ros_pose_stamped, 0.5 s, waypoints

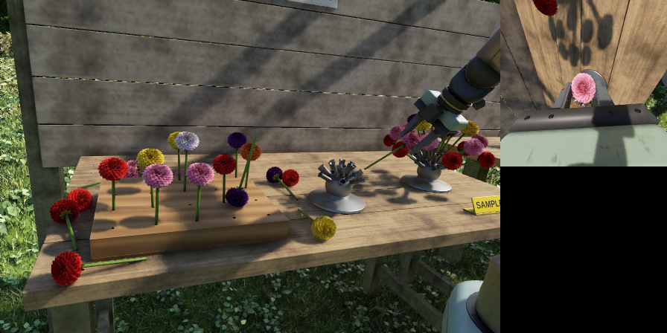R 281 -388 189, 51 -23 -83, -72 41 -56, 42. Base. Camera 205 537 349, 49 -82 -30, -84 -53 8
pose: {position: {x: 0.2810, y: -0.3884, z: 0.1892}, orientation: {x: -0.487, y: 0.822, z: -0.240, w: 0.171}}
gripper: {position: 0.0424}
base: {forward: 0.0000, left: 0.0000, turn_left: 0.000}

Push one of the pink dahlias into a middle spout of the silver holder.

pose: {position: {x: 0.2932, y: -0.3853, z: 0.1763}, orientation: {x: -0.488, y: 0.821, z: -0.243, w: 0.168}}
gripper: {position: 0.0398}
base: {forward: 0.0000, left: 0.0000, turn_left: 0.001}
